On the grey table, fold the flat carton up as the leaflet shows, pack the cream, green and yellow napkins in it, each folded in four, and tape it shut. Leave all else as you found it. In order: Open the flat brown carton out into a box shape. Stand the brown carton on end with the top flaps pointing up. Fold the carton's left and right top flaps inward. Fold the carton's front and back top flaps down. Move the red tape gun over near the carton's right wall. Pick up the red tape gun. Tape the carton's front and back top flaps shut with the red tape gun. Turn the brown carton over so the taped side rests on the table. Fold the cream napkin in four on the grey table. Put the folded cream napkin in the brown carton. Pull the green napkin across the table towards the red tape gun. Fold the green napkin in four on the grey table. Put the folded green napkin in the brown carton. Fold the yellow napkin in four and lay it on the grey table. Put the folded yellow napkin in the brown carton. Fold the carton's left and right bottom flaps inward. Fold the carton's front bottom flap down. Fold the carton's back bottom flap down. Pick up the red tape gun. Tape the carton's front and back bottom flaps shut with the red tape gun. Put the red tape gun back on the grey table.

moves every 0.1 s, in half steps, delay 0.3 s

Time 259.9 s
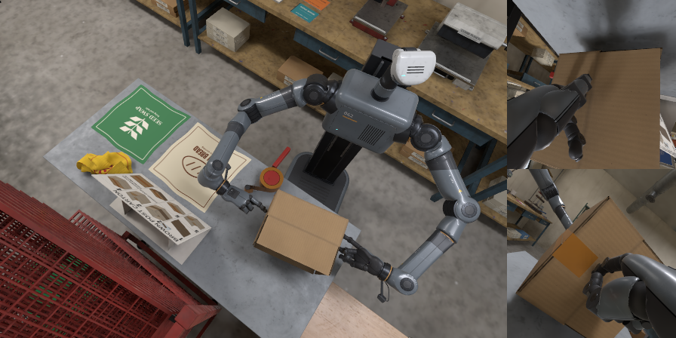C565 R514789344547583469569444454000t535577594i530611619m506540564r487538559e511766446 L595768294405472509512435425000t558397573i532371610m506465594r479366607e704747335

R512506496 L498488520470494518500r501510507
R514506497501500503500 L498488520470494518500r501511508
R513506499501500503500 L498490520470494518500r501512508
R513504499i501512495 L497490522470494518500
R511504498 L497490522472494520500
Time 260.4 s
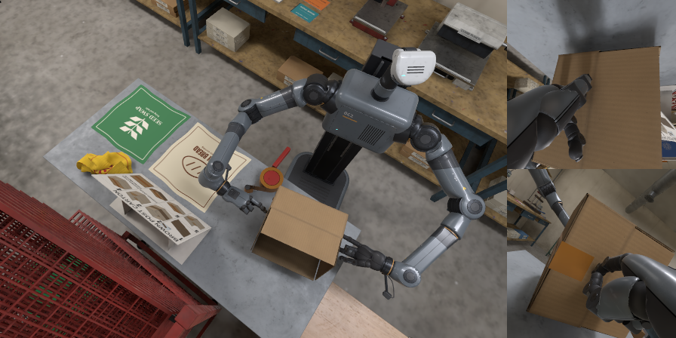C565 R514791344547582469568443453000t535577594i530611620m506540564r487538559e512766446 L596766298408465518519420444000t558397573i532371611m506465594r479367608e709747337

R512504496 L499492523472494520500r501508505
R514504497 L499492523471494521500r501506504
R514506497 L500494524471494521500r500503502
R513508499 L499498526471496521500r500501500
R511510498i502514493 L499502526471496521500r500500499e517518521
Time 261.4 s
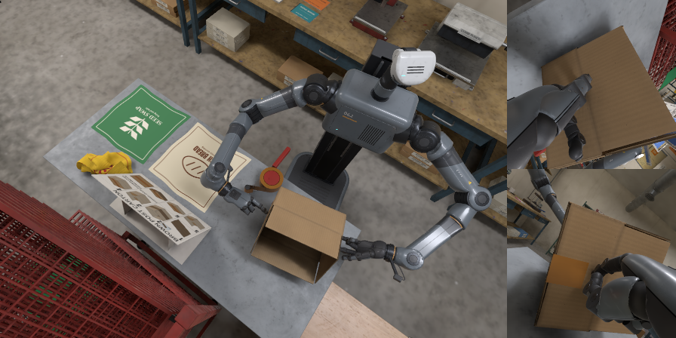C565 R515795344547583468568444453000t535577594i530611620m506540564r487538559e513768447 L601766308416462539540408495000t558397573i532370610m506465594r479365606e719749346

R515522496501500503500 L499522526472502522500
R516526494i501510494 L497526525471502524500r500500499
R517528493 L496528527471502524500r499492493
R521530490i501505496 L498530528474502523500r499487491
R521530490 L496530524480502522500
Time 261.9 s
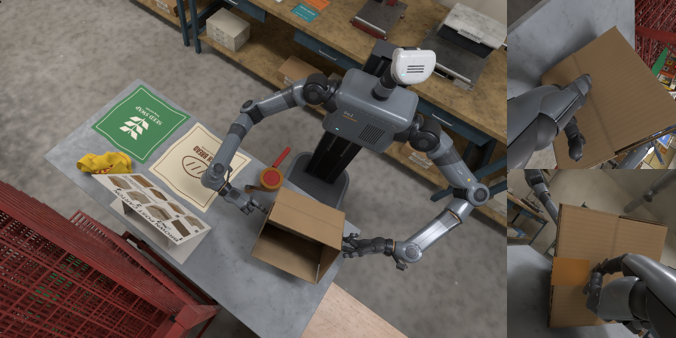C565 R515800345548581467566442453000t535577594i530619617m506540564r487538559e514770447 L605772315421467552550416523000t558397573i532372611m506465594r481379615e723755354

R518532491 L495530518488502518500r499489492
R518534491i499495503 L493530517494504513500r500496497
R517534490i499489506 L491528516499508509500r500500501e487524505
R518528491 L491522513503510507500r500503504e487516498
R517520490i498483509
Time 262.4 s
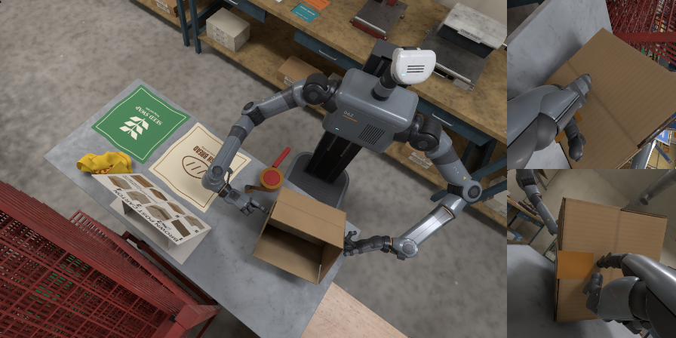C565 R515804345550579465565439454000t535577594i532631608m506540564r487538559e516772446 L607778318423471557557429541000t558397573i531374613m506465594r479364604e724763360

Ri498484508 Lr500503502
Ri499486506 Lr500504502
R508510496i499491504 L488506511
Ri499493503 Lr500505503
Ri500496502 L492502509
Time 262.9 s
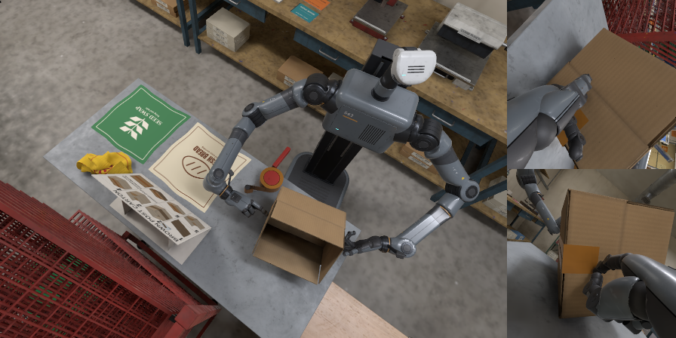C565 R517807344549581467566441454000t535577594i530609619m506540564r487538559e516773445 L607781319424470558559431542000t558397573i531374613m506465594r479367608e724764361

R501504498 L493502507r500502502
Ri500503500 Lr500501502
Lr500502502
Ri501505500 Lr500500501
R504496498i501506499 L494494505r500497499
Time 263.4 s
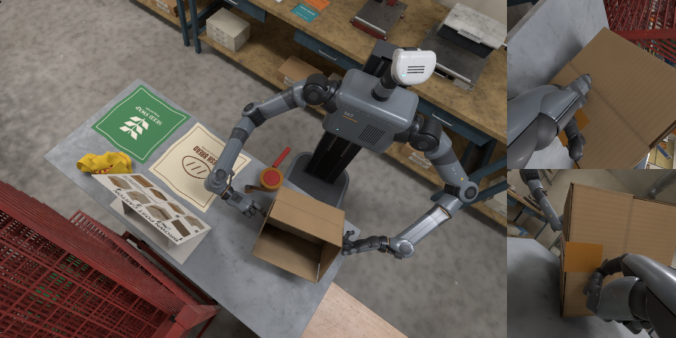C565 R517807344547582468568443453000t535577594i528599623m506540564r487538559e516772446 L606781319425469559560431540000t558397573i531374613m506465594r480370610e723765360

R502488497i501509498 L495486504r500496497
R497482493502502501500i501512497 L491478496r500496495
R493478485i501514496 L487474486r499495495
R489482478500502500500i502515495 L483480479502506504500r500496495
R488490472i502516494e493488471 L480490472r500501500
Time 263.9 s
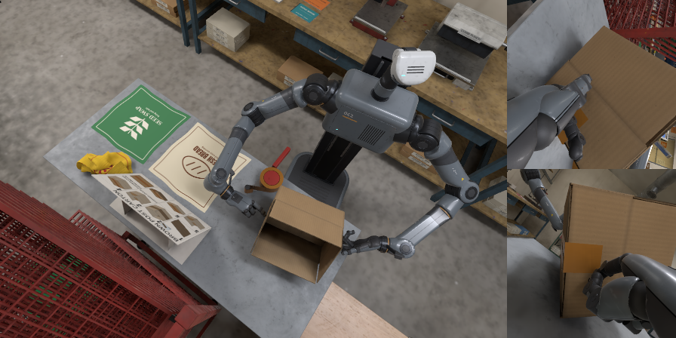C565 R516805344546583468568444452000t535577594i528599624m506540564r487538559e515771446 L605778319425469559560430539000t558397573i532371611m506465594r479366607e723764359

R487496469i502516494 L477496470r500504503
R486496468500502500500i502516494 L474496470502506501500r500504504
R486496468 L473496472r501505505
R487496469499502502500 L473496472r501507506
R488498468499502502500 L472498473502506504500r501507506
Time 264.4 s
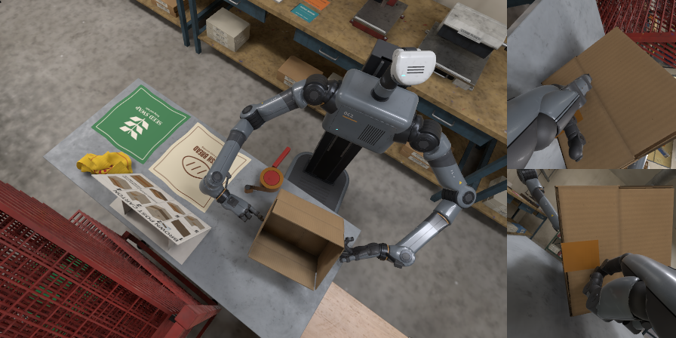C565 R512803338546583468567444451000t535577594i529607622m506540564r487538559e514769439 L601776310426469560560430538000t558397573i532370610m506465594r479366606e717764353

R487498469i501510495 L471498475502508504500r501507505
R487500469500502500500 L469498474r501505503
R487502469 L469500474r500503501
R487502469501502503500i501512494 L472500473501506506500r500500499
R490504469501502503500i501512494 L474502475501508506500r500497497
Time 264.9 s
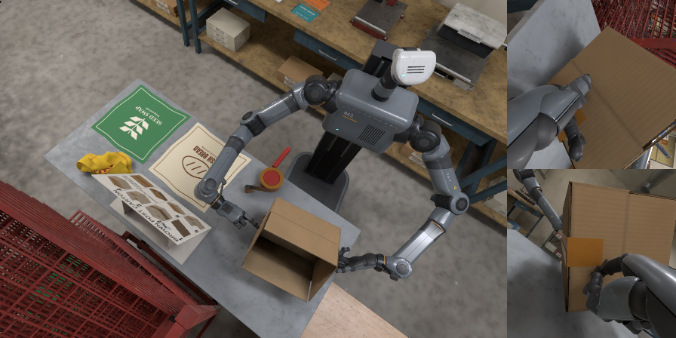C565 R507803330545582466566443450000t535577594i529609621m506540564r487538559e515766429 L596776301427470561560429537000t558397573i532370610m506465594r480371611e708765346

R493510475 L478506482r499495496
R497514483499502502500 L482514495r499494496
R501514491 L488516504r500497499
R505510493 L492512509r500501501
R506506495 Lr501505505
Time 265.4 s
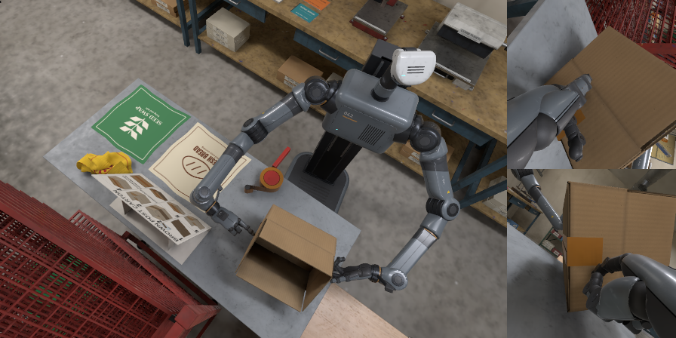C565 R503805325545583466565444449000t535577594i530611620m506540564r487538559e516763420 L592778293428469562561430536000t558397573i532369609m506465594r479367607e700765342

R506502495502500501500i501509496 Lr501508506
L494502508r501510507
Lr501506504
R508498496 Lr500504502
Ri501509496 Lr500503501
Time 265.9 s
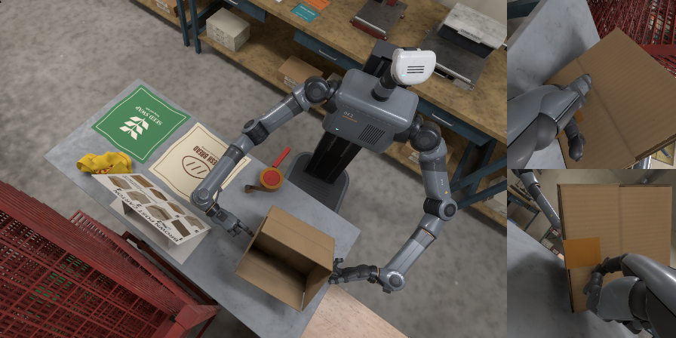C565 R502807325544583466565444449000t535577594i530611620m506540564r487538559e517762418 L591780293428469562561430537000t558397573i532372611m506465594r480369609e698767342

Lr500501500
R506500495i501509496 Lr500499499
R507504497 L492500512502506504500r500498499
R506508502 L491500516r500497499
R507512507501500503500 L491502523499506504500r500498500
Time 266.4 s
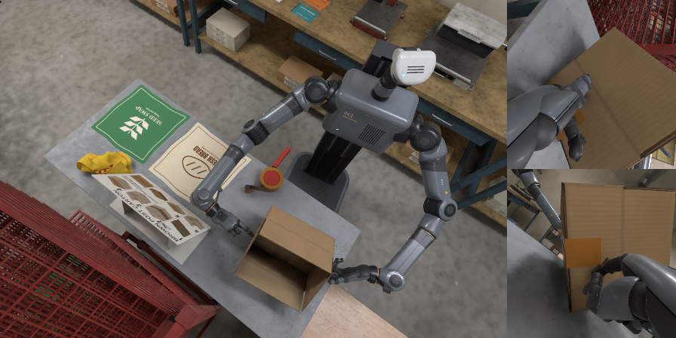C565 R503807325544583466565444448000t535577594i530610620m506540564r487538559e517763418 L591780293428470562561430537000t558397573i532372611m506465594r480369609e698767342

R509514511 L494502530495506507500
R512514511501500503500 L499506533495504507500
R513510509 L504506532497504508500r500501501e514508512
R513506509502498504500 L504508532497506508500r500500499
R514506507 L506508531497506508500r500498498
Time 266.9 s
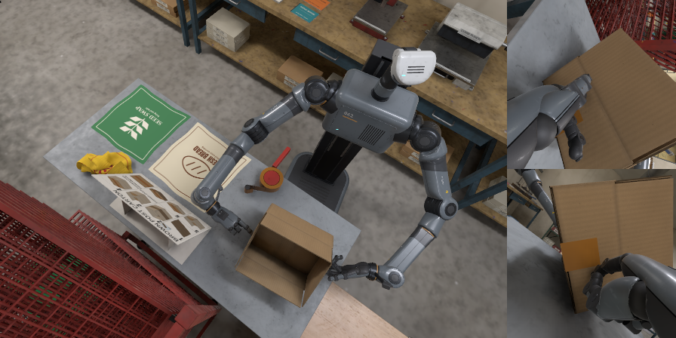C565 R503811328543583466565445448000t535577594i530610621m506540564r487538559e516765422 L592781297428471564562432540000t558397573i532372611m506465594r479364606e701768344

R514506507 L506510531497506508500
R513506509502500504500 L504510532497506508500r500501500
R513506509e495504525 L504512532497506508500
R513506509 L506512531495506507500
R514506507501500503500 L504514529495506507500r500501501
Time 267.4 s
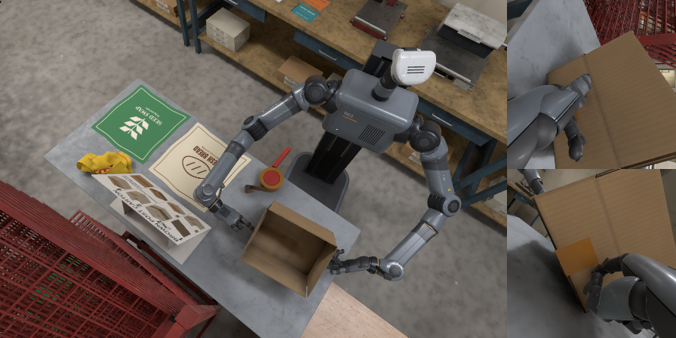C565 R505812331542584467566446448000t535577594i530610621m506540564r487538559e516767426 L595784303429472565564437543000t558397573i532371610m506465594r479360602e705769347

R514506507 L505514528497506508500
R513506506503500502500 L504514529497508508500i500501500
R513506506503500502500 L504514529495508507500r500502501
R513508506501500503500 L505516528495506507500
R513508506501500503500 L503518527495506507500i500498498
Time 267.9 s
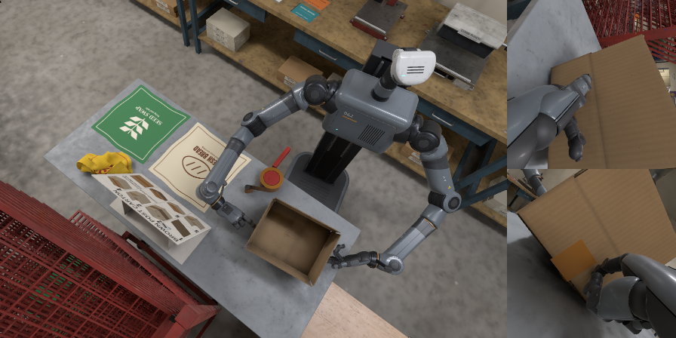C565 R506814334540585467567448447000t535577594i529610621m506540564r487538559e515769431 L598788308430474566566441547000t558397573i532371610m506465594r479361602e708772352

R512506508 L503518527497506505500i500496497r500501501
R511506505501498503500 L503518527497506505500i500499499r500498497
R509506504i501512494 L503516524495506507500
R509506504502500501500 L499512519
R509504501 L499510516499508504500e487516508
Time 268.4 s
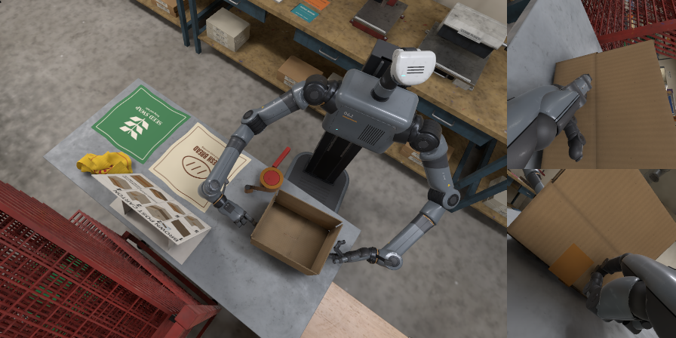C565 R508817337538587469569450447000t535577594i529609621m506540564r487538559e516770436 L601793314431476568568446550000t558397573i532371610m506465594r479362602e711775358

R508502498 L497506515499508504500e487516508
R508502498 Le488512504
L493502510
Ri501510496
R508500496501498503500
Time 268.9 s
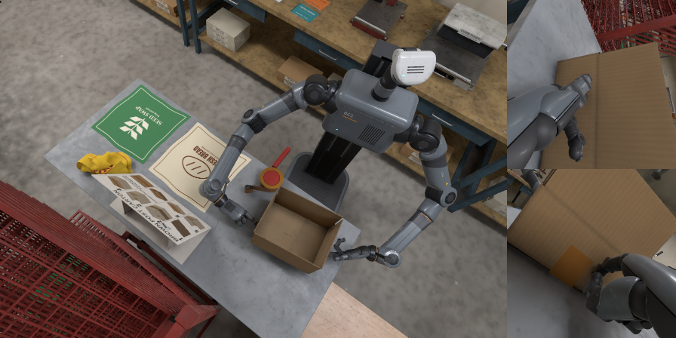C565 R508818338538587469568451446000t535577594i530610620m506540564r487538559e516771437 L602795316432476569569449551000t558397573i531374613m506465594r479360600e710778361

L493500510502506501500
hold
R508500496 L494500508
R495492504 L505498503
R481482514 L521494498
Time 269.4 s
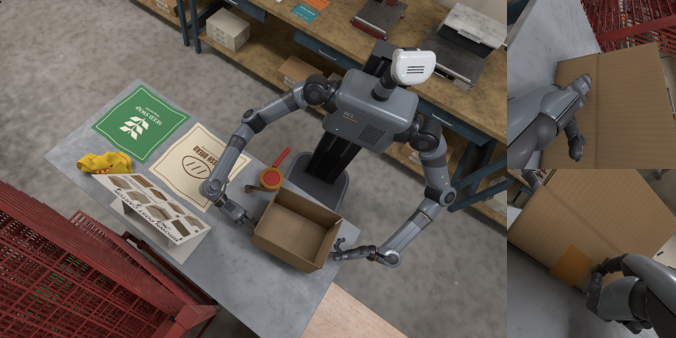C565 R508818338538587469569451446000t535577594i530610620m506540564r487538559e516771437 L602796316431476569569450552000t558397573i531374613m506465594r479360600e710778361

R465468519 L540480484
R459458520502500501500i500496502 L552466468503502502500
R470456511506502502500i499492504 L538452458512496504500
R487464501512502504500i499492504 L515442454522490508500
R497474493514502505500 L497434452523488509500
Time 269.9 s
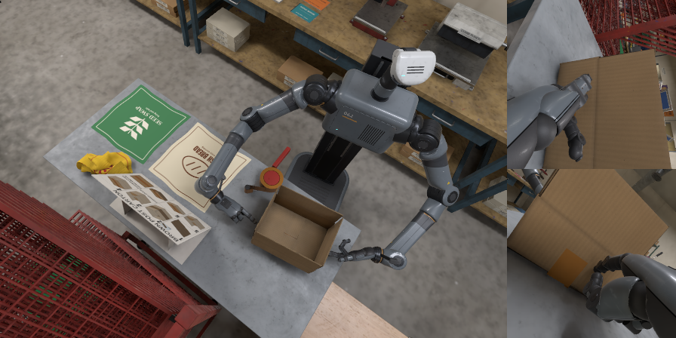C565 R502812342538588469569452446000t535577594i530619617m506540564r487538559e513768438 L609792313433475570571449549000t558397573i531375614m506465594r479360600e713775360

R497478493512502504500i500498501 L489432449523490509500
R500478493512502504500i500499500 L485432448523490506500
R502480494513502502500 L484432450521490505500e491484474
R499478494512504504500 L485430451522490508500e490484476
R499476494512504504500 L486430454526490508500
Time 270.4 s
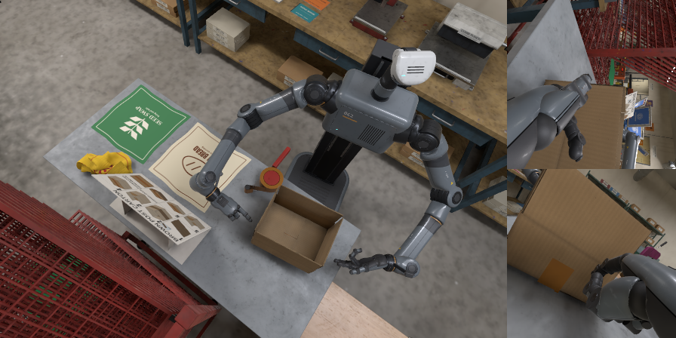C565 R500805341534592479569460440000t535577594i530610621m506540564r487538559e511763438 L609774299429457556570444545000t558397573i531375614m506465594r479360600e712773357

R499474494512504504500 L486430457530492509500
R499474494512506504500 L485428458534492511500
R500472493514506505500 L485428458535492512500
R500472493514506505500 L486428461535492512500
R500472493513506506500e489476498 L486432464535494512500
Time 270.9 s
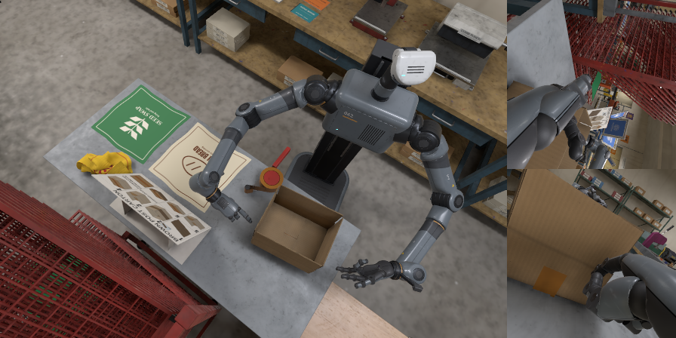C565 R499798340530595488568470433000t535577594i530610621m506540564r487538559e509759436 L606754286430439538571440536000t558397573i531375614m506465594r479360600e709769351

R499474494511506505500 L488436465536494511500
R499474494511508505500 L489440466536496511500
R502476494511508505500 L490444469534498511500
R502476494511508505500 L489448470536498511500e493482483
R502476494511508505500 L488450472536498511500
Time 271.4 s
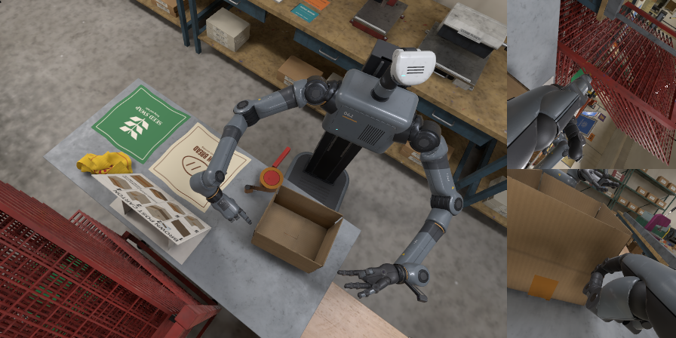C565 R499791338525597498565482426000t535577594i530610621m506540564r487538559e506754435 L602735275436424511577438519000t558397573i531375614m506465594r479360600e706767347

R501476496509508504500 L488454475536500511500
R501478496509508504500 L488460475536500511500
R499480494508508506500 L488462475536500511500
R502480494508508506500 L489466478536500511500
R502478494508510506500 L489466480536502511500
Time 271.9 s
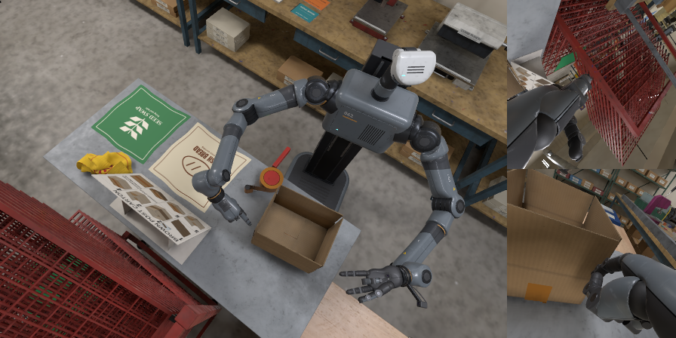C565 R499785337521598506559492420000t535577594i530610621m506540564r487538559e505750433 L600722266444418484583444499000t558397573i531375614m506465594r479360600e704763342

R502480494508510506500 L489468480535502509500
R502480494507510505500 L489472480535502509500
R503480495507508505500 L488476482536502511500
R503482495505508506500 L487480484538502509500
R502482494505510506500 L486486485538502509500
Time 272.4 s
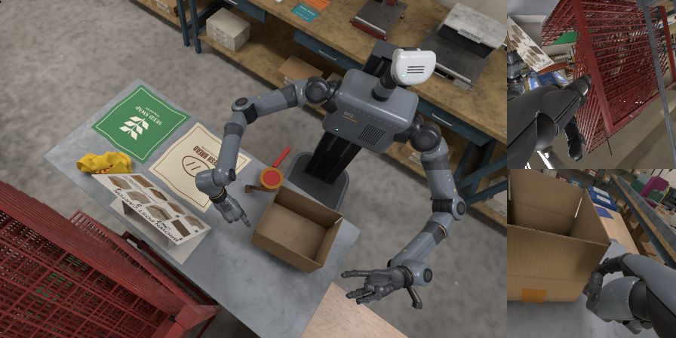C565 R499779336516598511552501414000t535577594i530610621m506540564r487538559e504747432 L597713259452423458588456481000t558397573i531375614m506465594r479360600e701760339

R502482494505510506500 L487488486536502508500
R503482495505510503500 L486490488536502508500
R503484495505510503500 L486490488538502509500
R503484495504510505500 L485492490538502509500
R503484495505510506500 L487492491535502509500
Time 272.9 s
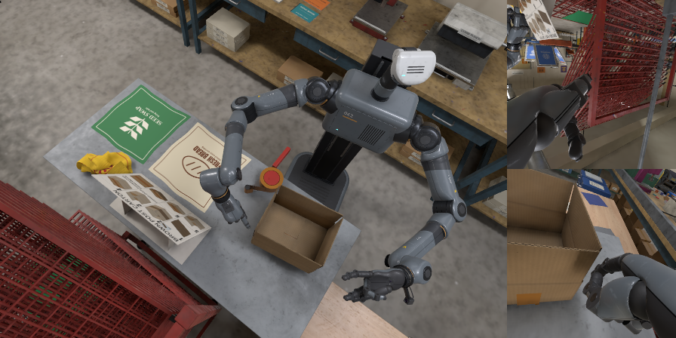C565 R500775334513598515544508410000t535577594i530610621m506540564r487538559e504744431 L593710254457438434590473466000t558397573i531375614m506465594r479360600e699757336

R503484495505510506500 L487494491535502509500
R505484493504510505500 L487496494536502508500
R505484493502512504500 L486500495537500506500
R503486495502512504500 L486502495537500506500
R503486495501512506500 L485504497538500509500
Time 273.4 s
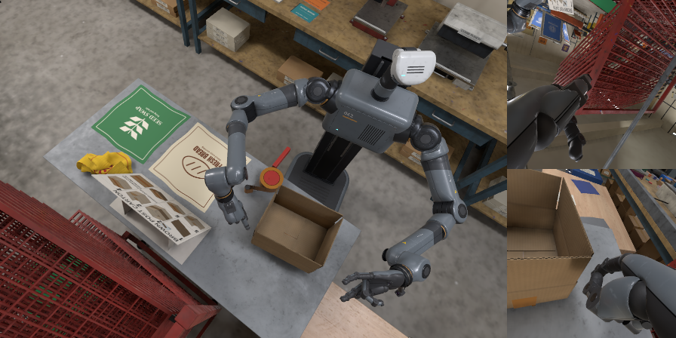C565 R501770333510598519534514407000t535577594i530610621m506540564r487538559e504741430 L590709251460460418591494459000t558397573i531375614m506465594r479360600e697753334

R506488495501510506500 L487508498538498509500
R506488495502510504500 L487510501536498508500
R506486492502510504500 L489510502536500508500e485504497
R506486492502512504500 L489512505537498506500
R506488495502512504500 L490512508537496506500
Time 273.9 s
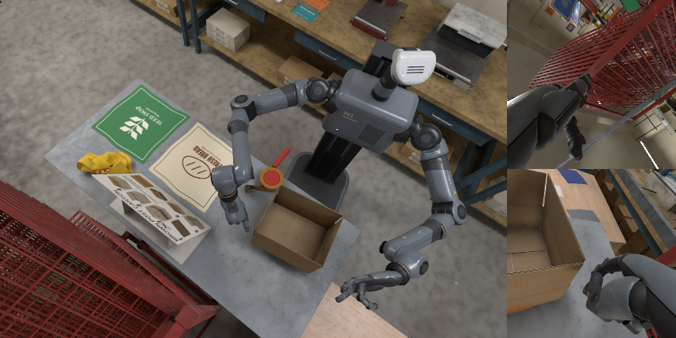C565 R502767331508598519524517404000t535577594i530610621m506540564r487538559e503740430 L586711250462485409591513460000t558397573i531375614m506465594r479360600e694752333

R506490495501512506500 L490514508537496506500
R506490495499512504500 L490516508537494506500
R507488493499510504500 L492518509535494505500
R506488495499510504500 L492520509535494505500
R507490493499512504500 L494520508537494506500
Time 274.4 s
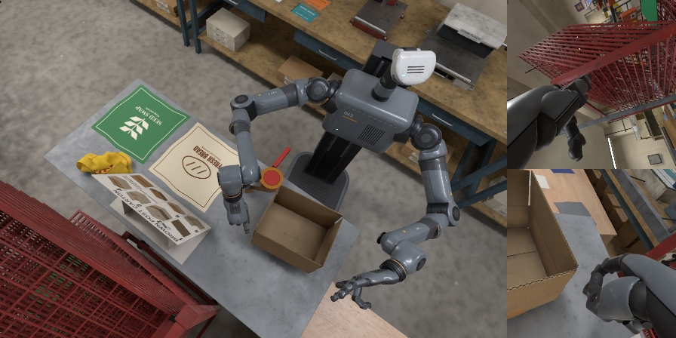C565 R503764329506598520512519402000t535577594i530610621m506540564r487538559e503738429 L583717251465518408590533473000t558397573i531375613m506465594r479360600e688755332

R507490493499512504500 L493522510537492506500
R507490493499512504500 L493522510535490505500
R507492493498512503500 L495524511535488505500
R507492493498512503500 L498524513535488505500
R509492494498512503500 L499524516534488504500
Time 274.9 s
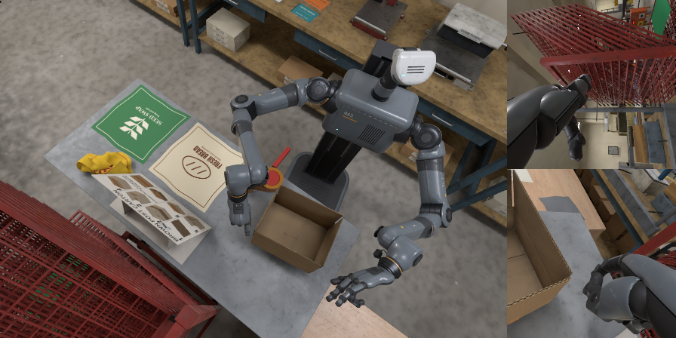C565 R505761328504598519500519402000t535577594i530610621m506540564r487538559e503737428 L581724254470546417589544492000t558397573i531375613m506465594r479360600e682757332

R509490494498512503500 L502524518535486502500
R509492494498512503500 L504526519535486502500
R509492494498512503500e499494497 L505524518534486504500
R509494494496512502500e498492499 L505526518532484503500
R509492494496512502500 L506526519532480500500
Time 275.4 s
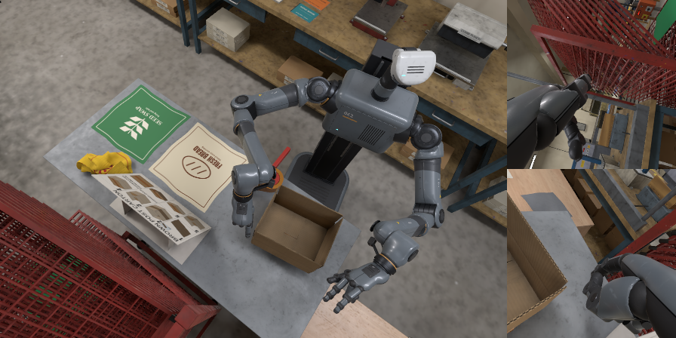C565 R507758326503599516488516402000t535577594i530610621m506540564r487538559e503737427 L582731259477570433587546518000t558397573i531375613m506465594r479360600e677759332

R509492494496512502500 L508526520532480500500
R509494494495512504500 L511526522532480500500
R509494494495510504500 L513528524532478500500
R509494494496510502500 L513526524530478502500
R510494492494512501500 L515524520529478500500
